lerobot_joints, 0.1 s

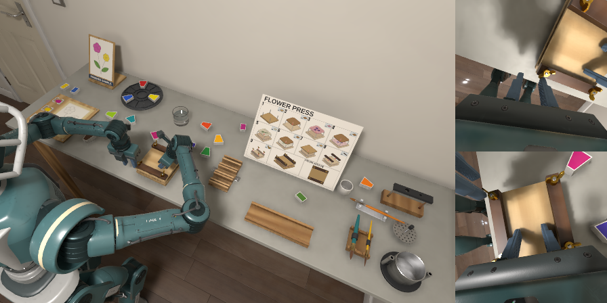R joints 67 45 -74 89 96 -70 -52, 502 -143 59, 1 49 -87, 100 -1 0, 41. L joints 70 8 -76 92 69 -101 89, 421 -33 78, 3 0 -100, 16 -99 0, 32. Torso joints 411. Base. Camera -47 -657 1046, 58 24 -78, 43 -90 4
{"right_j1.pos": 66.8, "right_j2.pos": 44.7, "right_j3.pos": -73.8, "right_j4.pos": 89.1, "right_j5.pos": 96.5, "right_j6.pos": -69.7, "right_j7.pos": -51.7, "right_grip.pos": 37, "left_j1.pos": 70.2, "left_j2.pos": 8.2, "left_j3.pos": -76.2, "left_j4.pos": 91.8, "left_j5.pos": 68.8, "left_j6.pos": -100.7, "left_j7.pos": 88.5, "left_grip.pos": 29, "t1.pos": 411.1, "forward.pos": 0.0, "left.pos": 0.0, "turn_left.pos": 0.0}

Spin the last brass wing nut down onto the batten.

{"right_j1.pos": 66.2, "right_j2.pos": 44.3, "right_j3.pos": -74.3, "right_j4.pos": 88.5, "right_j5.pos": 95.8, "right_j6.pos": -69.2, "right_j7.pos": -52.1, "right_grip.pos": 37, "left_j1.pos": 70.7, "left_j2.pos": 9.6, "left_j3.pos": -75.6, "left_j4.pos": 88.6, "left_j5.pos": 69.1, "left_j6.pos": -100.1, "left_j7.pos": 84.1, "left_grip.pos": 29, "t1.pos": 410.5, "forward.pos": 0.0, "left.pos": 0.1, "turn_left.pos": 0.0}
